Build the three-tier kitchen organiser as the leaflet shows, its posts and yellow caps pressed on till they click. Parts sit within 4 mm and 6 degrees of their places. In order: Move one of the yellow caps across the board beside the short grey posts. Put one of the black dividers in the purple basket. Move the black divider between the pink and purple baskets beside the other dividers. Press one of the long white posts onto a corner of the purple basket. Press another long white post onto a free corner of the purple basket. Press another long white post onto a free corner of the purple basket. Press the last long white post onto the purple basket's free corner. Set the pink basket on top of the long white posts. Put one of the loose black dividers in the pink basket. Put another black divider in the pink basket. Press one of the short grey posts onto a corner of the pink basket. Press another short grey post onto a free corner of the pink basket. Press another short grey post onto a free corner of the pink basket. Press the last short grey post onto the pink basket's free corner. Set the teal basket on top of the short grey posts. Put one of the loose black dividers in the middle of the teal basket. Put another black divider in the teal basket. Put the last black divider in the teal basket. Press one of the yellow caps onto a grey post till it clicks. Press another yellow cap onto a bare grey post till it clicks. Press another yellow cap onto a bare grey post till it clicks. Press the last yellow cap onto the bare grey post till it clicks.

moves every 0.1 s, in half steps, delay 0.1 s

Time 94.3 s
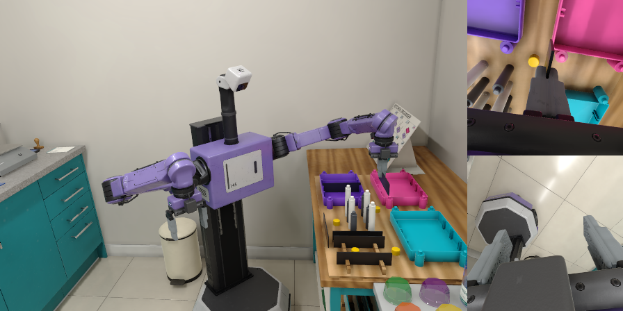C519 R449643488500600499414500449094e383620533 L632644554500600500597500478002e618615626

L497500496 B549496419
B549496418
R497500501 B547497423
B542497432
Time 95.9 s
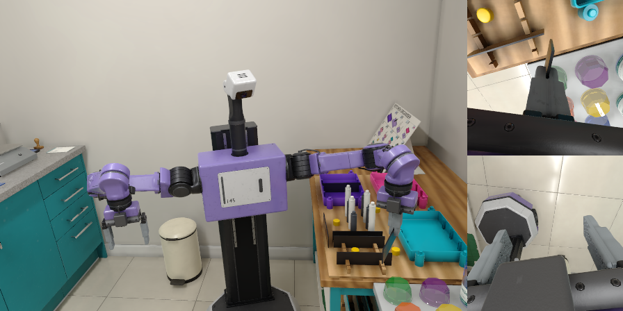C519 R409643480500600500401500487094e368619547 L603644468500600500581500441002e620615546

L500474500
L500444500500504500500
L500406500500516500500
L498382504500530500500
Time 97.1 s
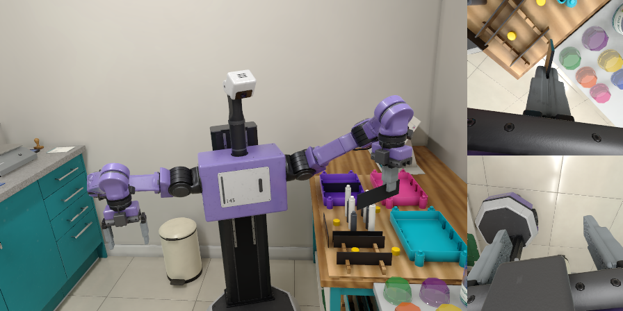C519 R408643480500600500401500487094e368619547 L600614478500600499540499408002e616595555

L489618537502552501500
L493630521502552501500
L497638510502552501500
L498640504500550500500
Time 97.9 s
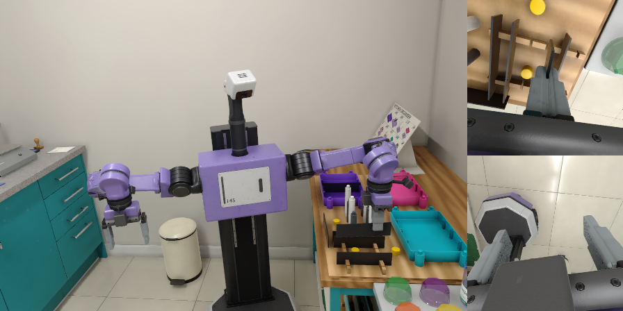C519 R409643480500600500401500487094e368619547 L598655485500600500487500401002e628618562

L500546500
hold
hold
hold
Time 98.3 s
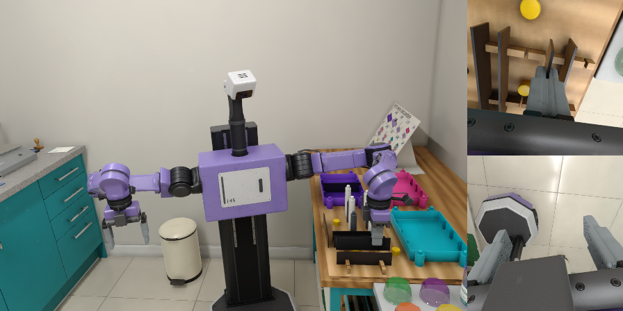C519 R409643480500600500401500487094e368619547 L598663485500600501484501401002e628620562

L499506502
L497514501
L497520501
L500522500
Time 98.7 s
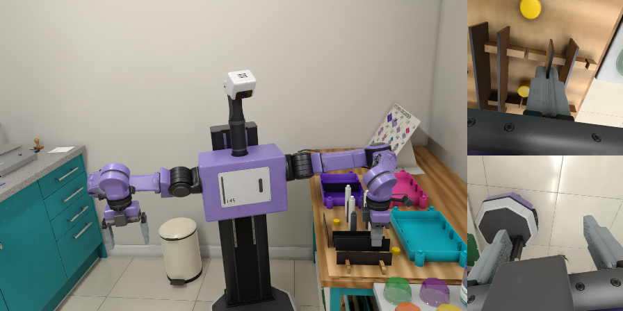C519 R409643480500600500401500487094e368619547 L598665485500600500484500401002e628621562

L500522500
L500524500
L500526500
L500526500
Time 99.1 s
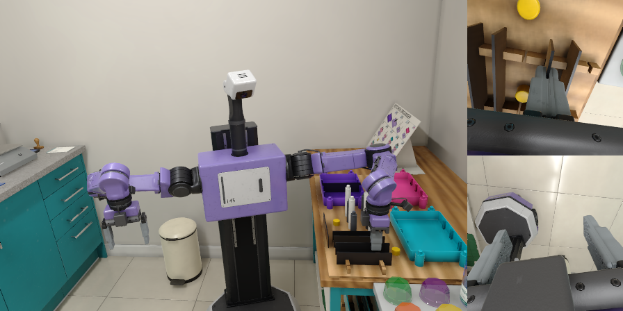C519 R409643480500600500401500487094e368619547 L598669485500600500484500401002e628622562

L500520500
hold
hold
hold
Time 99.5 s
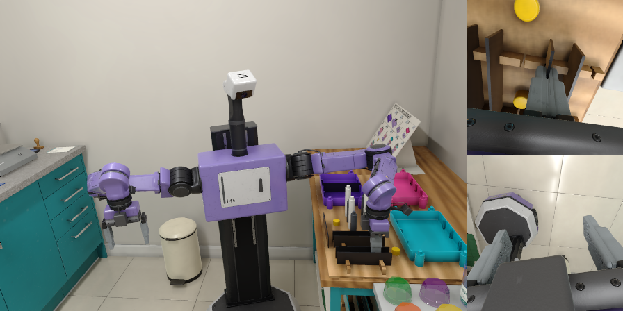C519 R409643480500600500401500487094e368619547 L598671485500600500484500401002e629622562

L500500500500500500516
hold
hold
hold
L500496500
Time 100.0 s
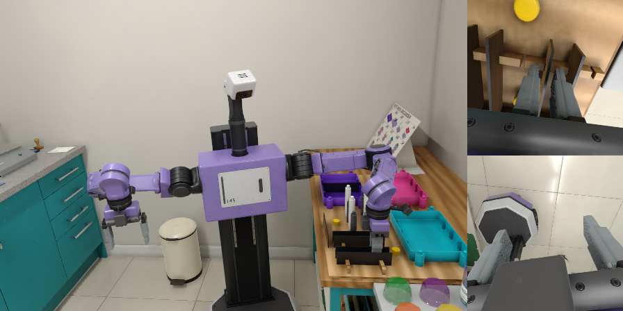C519 R409643480500600500401500487094e368620547 L598671485500600500484501401018e629622562

L500478500
L500458500
L500448500
L500452500
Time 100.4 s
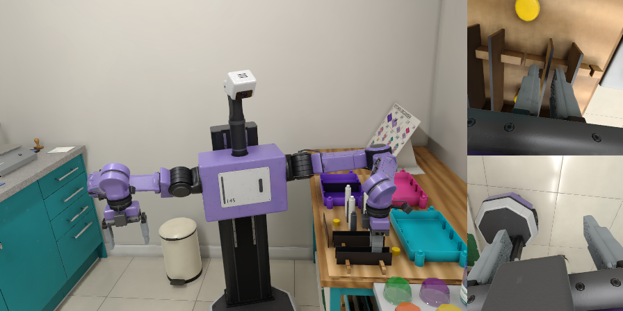C519 R409643480500600500401500487094e368619547 L598668485500600500484500401018e628621562

L502470501
hold
hold
hold
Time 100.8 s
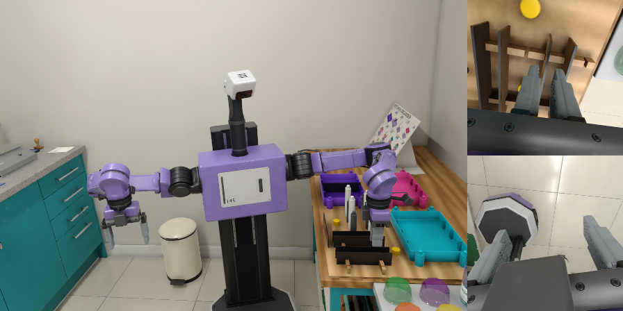C519 R409643480500600500401500487094e368619547 L598663485500600500484500401018e628620562

hold
R500498500 L497498501
R500490500e500490500 L497490501e502494501
R500480500e500480500 L500480500e502484501
R500468500e500466500 L500466500e502470501
R499456502e500456500 L502456501e501456503
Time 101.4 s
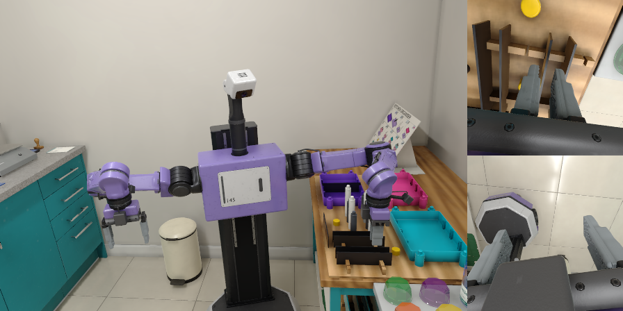C519 R409641480500600500401500487094e368617547 L598661485500600500484500401018e628618562

R500444500e500446500 L500444500e501446503
R500434500e501438498 L500434500e499440502
R500434500e501438498 L500432500e500440500
R500434500e500438500 L500434500e500440500
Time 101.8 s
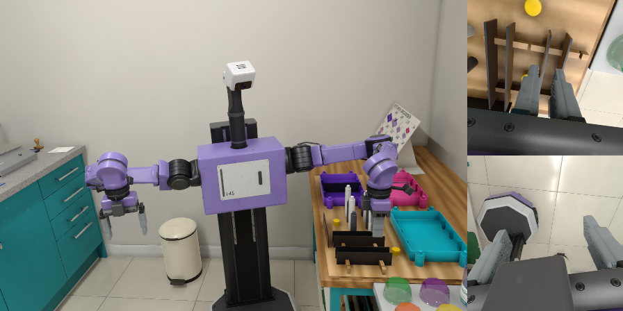C519 R409632480500600500401500487094e368608546 L598651485500600500484500401018e628608562

R500436500e500438500 L500438500e499440502
R500442500e500442500 L500444500e499444502
R500446500e500448500 L500448500e501448503
R500450500e500450500 L500450500e501450503
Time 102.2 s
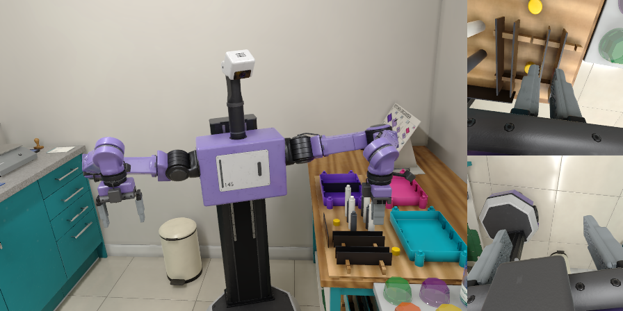C519 R409622480500600500401500487094e368598546 L598641485500600500484500401018e628599562

R500450500e500450500 L500450500e501450503
R500452500e500450500 L500450500e501450503
R499450502e500450500 L500450500e502450501
R499448502e500446500 L500446500e502446501
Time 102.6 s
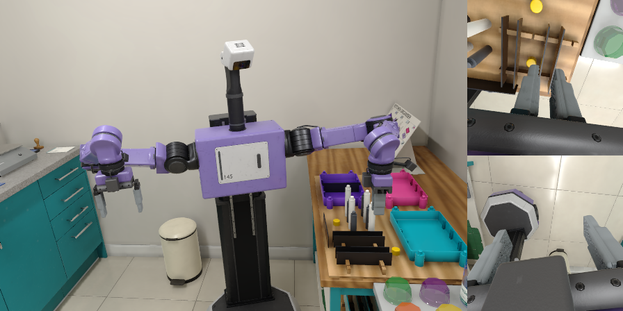C519 R409614480500600500401500487094e368590546 L598633485500600500484500401018e628591562

R500444500e500444500 L500444500e501444503
R500446500e500446500 L500446500e501446503
R500446500e500446500 L500446500e501448503
R500446500e500446500 L500446500e502448501
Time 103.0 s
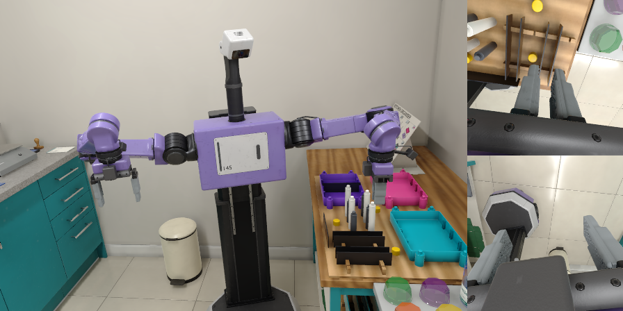C519 R409606480500600500401500487094e368583546 L598625485500600500484500401018e628584562

R500444500e500444500 L500444500e501444503
R500446500e500446500 L500446500e501444503
R500446500e500446500 L500448500e501446503
R500446500e500446500 L500446500e502446501
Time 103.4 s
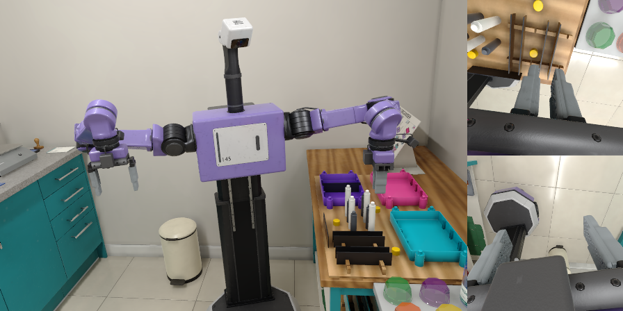C519 R409596480500600500401500487094e368572546 L598615485500600500484500401018e628573562

R500444500e500444500 L500444500e501444503
R502446501e500446500 L500446500e501446503
R502454501e499452502 L500454500e501450503
R500464500e499460502 L500464500e504458502
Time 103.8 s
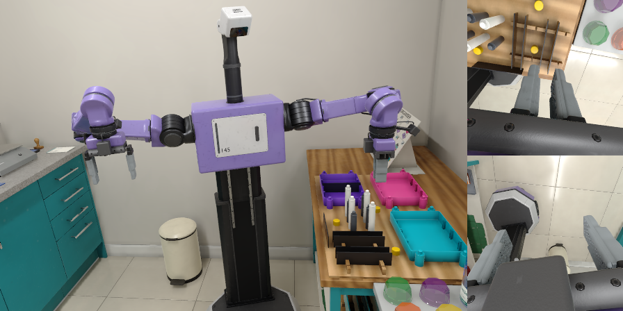C519 R409588480500600500401500487094e368565546 L598608485500600500484500401018e628566562

R500478500e499472502 L500478500e502468501
L500488500e501482503
Le501496503
R500498500
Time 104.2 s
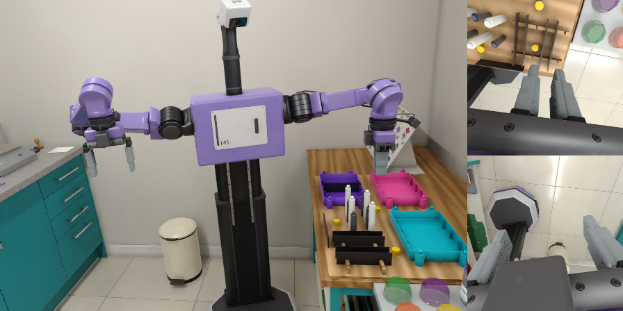C519 R409584480500600500401500487094e368560547 L598603485500600500484501401018e628560562

hold
hold
hold
B500500502
B500500508
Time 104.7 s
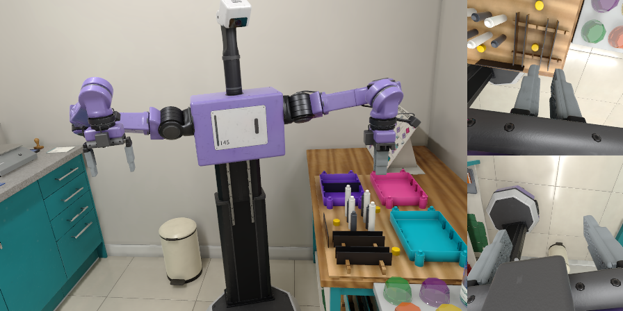C519 R409584480500600500401500487094e368560547 L598603485500600500484501401018e628560562

B500500517
B500500528
L504500502 B500500538
R504498500 B500500547
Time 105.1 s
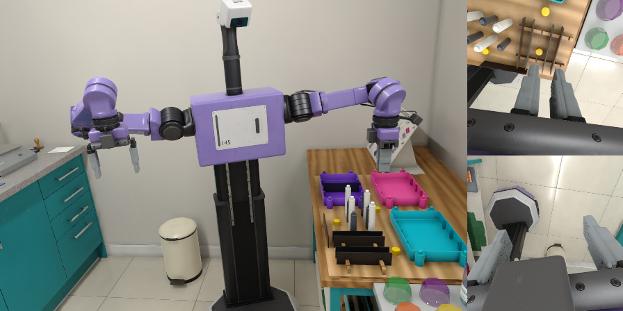C519 R414584475500600500402500482094e370560542 L603603490500600501489501401018e629560567

B500500555
L501500503 B500500563
L501500503 B500500570
R501500498 B501500576
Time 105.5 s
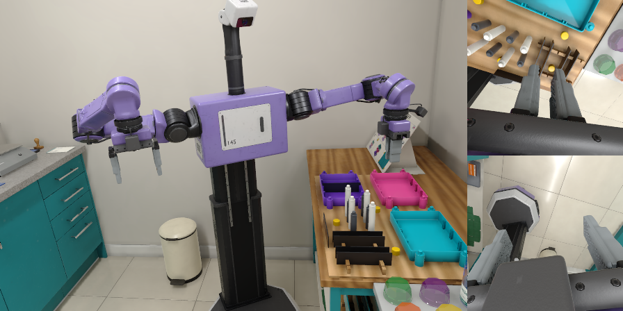C519 R434584464500600500406500467094e378560524 L618603509500600501505501400018e631560587

B501500581
B501500585
R502500501 L502500501 B500500589
R501498503 B501500589
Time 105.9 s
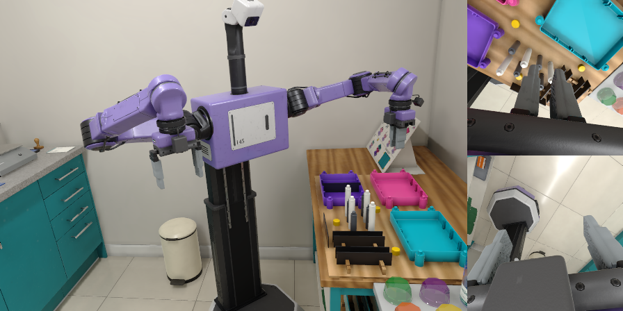C519 R468584452500600500417500444094e402559494 L635603542500600501530501405018e627560625

L501498503498498499500 B501500590
L499498502 B501500589
B501500588
L498500499500500500500 B501500583
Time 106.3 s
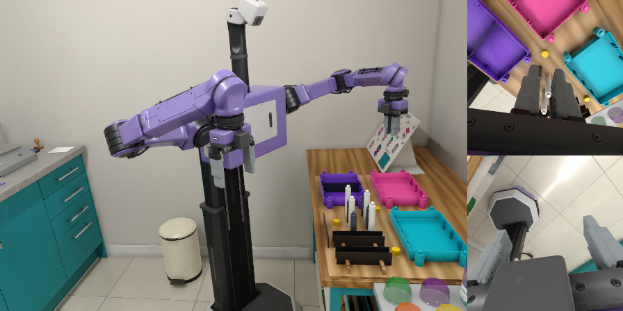C519 R503584450500600500433500426094e428559474 L643603578500600500553500415018e615561657

B501500579
B500500574
B501500568
B501499560
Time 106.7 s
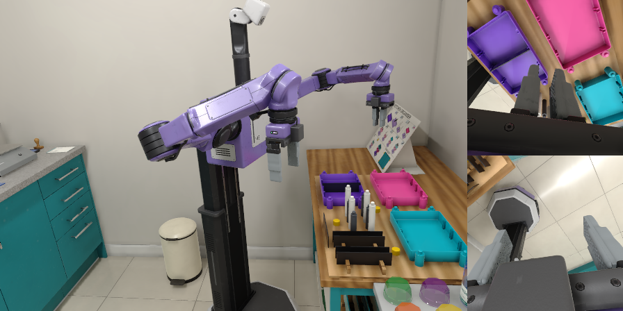C519 R532583455500600500450500413094e454559463 L642603609500600500569500428018e599561680

R498500499 B501499552
B500499543
R496500498 L499498497 B501499533
B501499523
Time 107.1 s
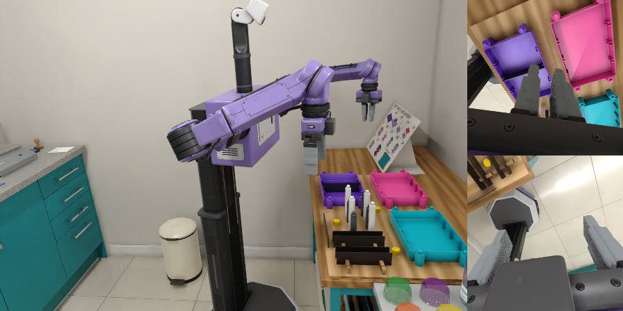C519 R549583461500600500461500408094e471559459 L639603627500600500578500437018e587561692

R496500498 B501499514
R497500496 L502500496500502500500
hold
R498500499
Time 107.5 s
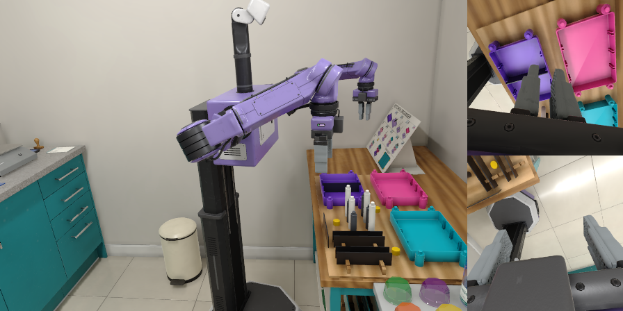C519 R552583462500600500464500407094e474560458 L638603630500600500579500439018e585560694

hold
hold
L500500500
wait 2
L488510480500500500510 B500500500
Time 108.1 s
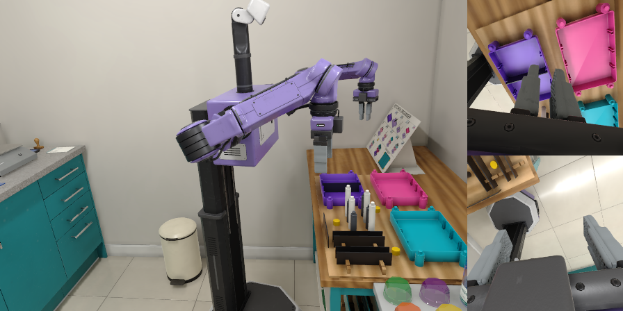C519 R552584462500600500463500407094e474560458 L638603630500600500579500439018e585560694

L475520454
L458536423
L446546398
L438554384
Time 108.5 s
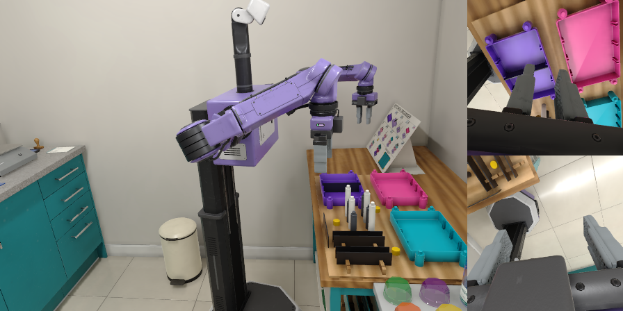C519 R552583462500600500463500407094e474560458 L633608620500600500579500439028e588559690

L434556378e546494441
L433556380e549496431
L433556380e550502425
L434556378
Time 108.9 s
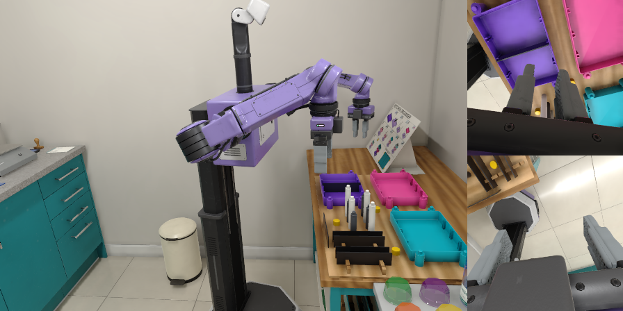C519 R552584462500600500463500407094e474560458 L622617600500600501579500439028e596558680

L434558378
L434558378
L434556378e539506389
L432556377e534514382
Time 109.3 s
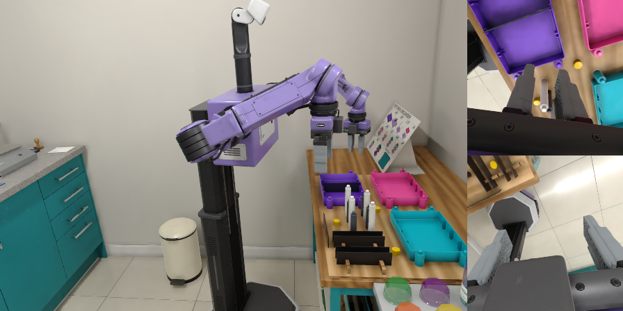C519 R552584462500600500463500407094e474560458 L612626581500600501579500439028e603558663

L434556378e527520378
L436554379e518520378
L440552388e509522382
L455550414e503524406
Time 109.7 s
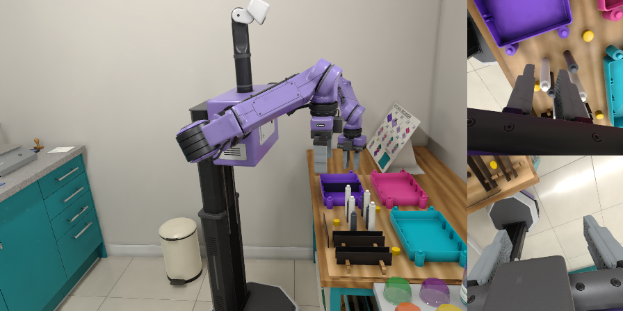C519 R552584462500600500463500407094e474560458 L601635561500600501579500438028e607561643

L470546445e501528439
L487532475e500518470
Le500508491
hold
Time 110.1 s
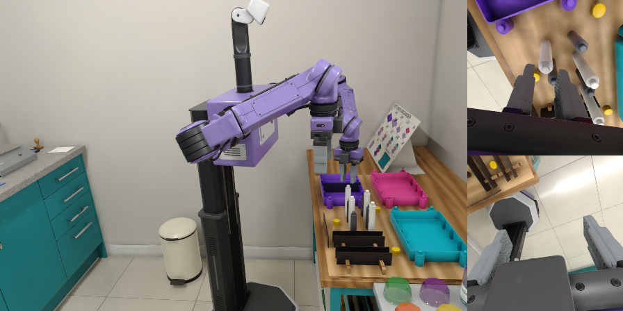C519 R552584461500600500463500407094e474560458 L597641554500600500579500438028e607564635

hold
hold
L501500498
L503508499
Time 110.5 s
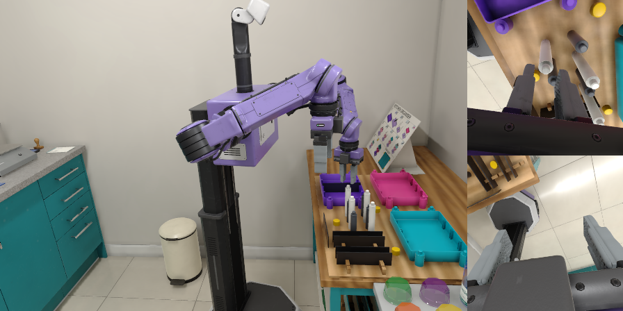C519 R552584461500600500463500407094e474560458 L597641554500600500579500438028e607564635

L503520499
L502532501
L500534500
L500528500
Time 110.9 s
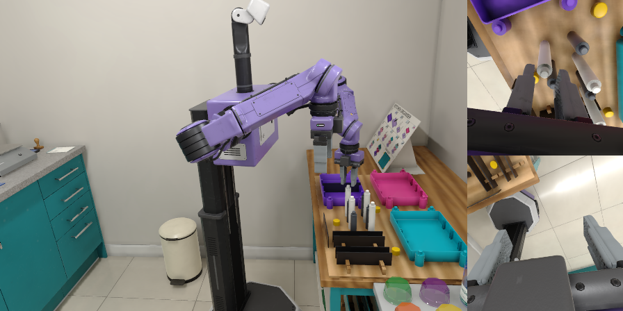C519 R552584462500600500463500407094e474560458 L598645554500600500579500439028e607566634

hold
L500508500
L500502500
L500500500500500500472
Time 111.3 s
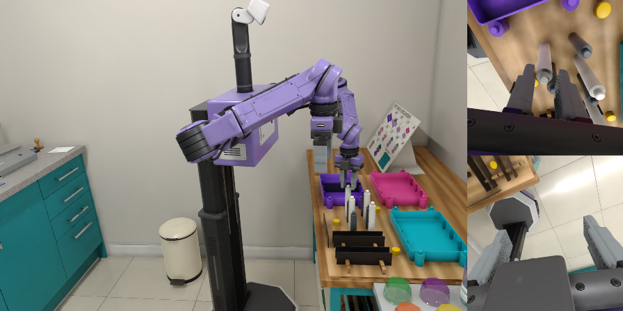C519 R552584462500600500463500407094e474560458 L598648554500600500579500438028e607567634

L500500500
hold
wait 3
L499476502e500494504
L502454505e500482513
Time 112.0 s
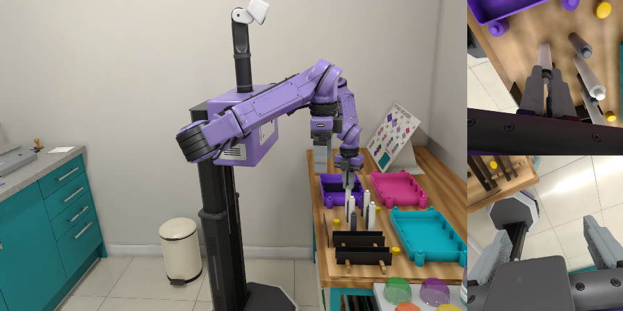C519 R552584462500600500463500407094e474560458 L598648554500600500579500438011e607567634

L510428528e500466538
L520422556e498456567
L531436590e496468596
L539460612e491482618
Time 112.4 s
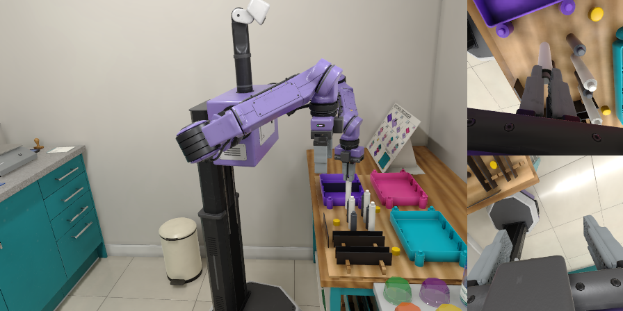C519 R552584461500600500463500407094e474560458 L599637559500600500579499439011e607561643

L543480626e484498626
L546488629e475504630
L545490631e465506627
L543490630e458512620
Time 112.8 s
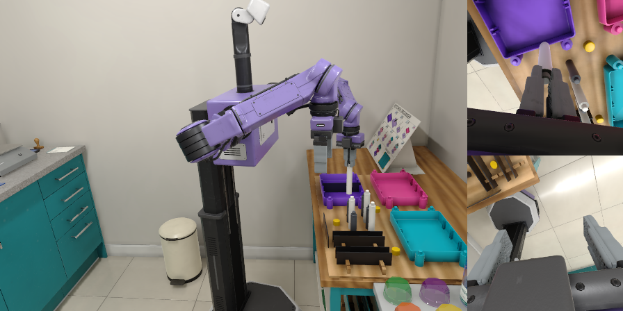C519 R552584462500600500463500407094e474560458 L607633579500600499579499439011e603561664

L545490631e449516620
L545492631
L545492631502500501500
L545492631
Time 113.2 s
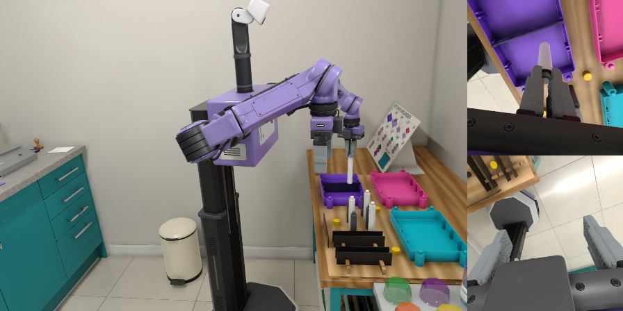C519 R552584462500600500463500407094e474560458 L614631599500600499579499439011e594563683

L545490631
L545492631
L543492626
L539496617
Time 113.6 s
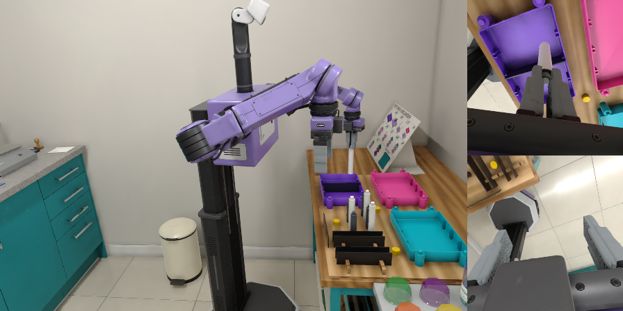C519 R552584462500600500463500407094e474560458 L621629620500600499579500438011e583567697

L530506587
L520518556
L510518528
hold
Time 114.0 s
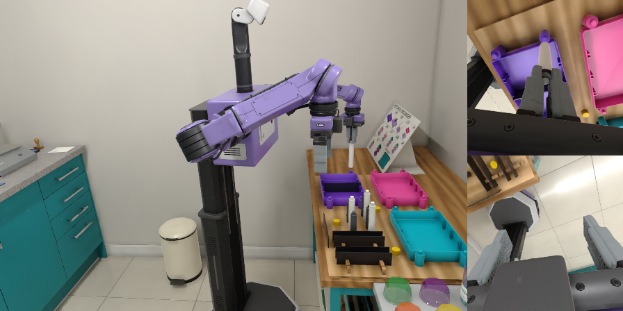C519 R552583462500600500463500407094e474560458 L626631634500600500579500438011e576569702

L501504503
hold
hold
L501508498
L501516498
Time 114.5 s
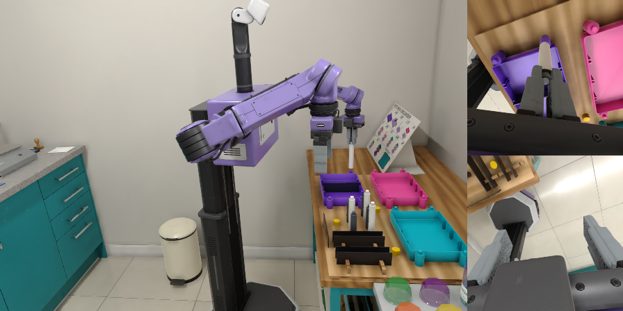C519 R552583462500600500463500407094e474560458 L626632635500600500579500439011e576570702

L501522498
L501524498
L500522500
L500520500
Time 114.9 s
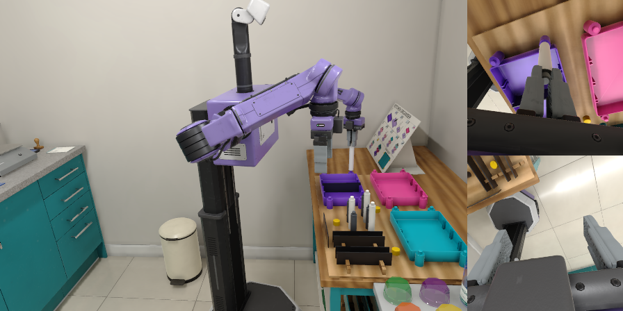C519 R552584462500600500463500407094e474560458 L626634635500600500579500438011e577570702

L500522500
L500524500
L500526500
L499530502
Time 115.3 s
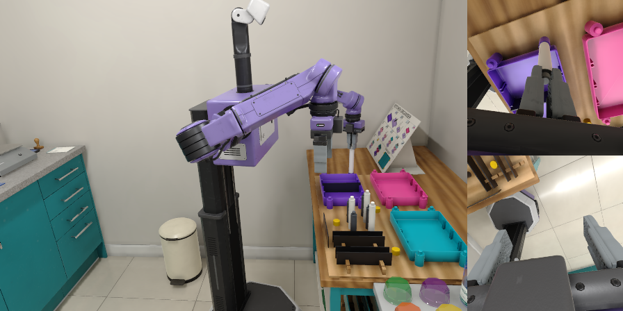C519 R552583462500600500463500407094e474560458 L626637635500600500579500439011e577570701

L501532503
L502528501
L502520501
L502510501
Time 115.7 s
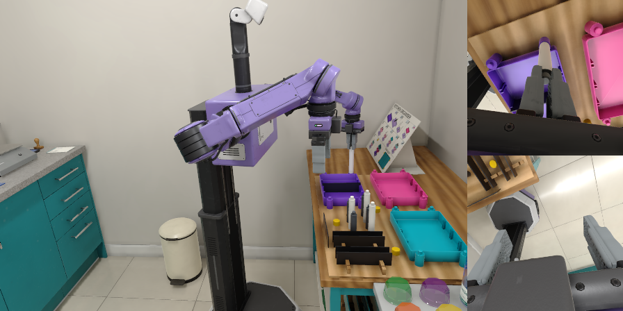C519 R551584461501600500463500407094e474560458 L626638635501600501579500438011e578570701

L502502501
L502494501
L502492501
hold
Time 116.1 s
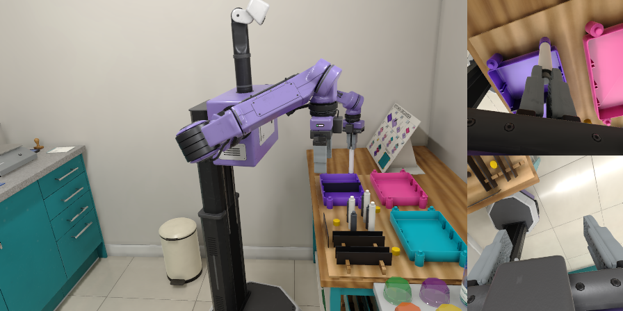C519 R552584462500600500463500407094e474560458 L626638635500600500579500438011e577570701

hold
L498496499
hold
hold
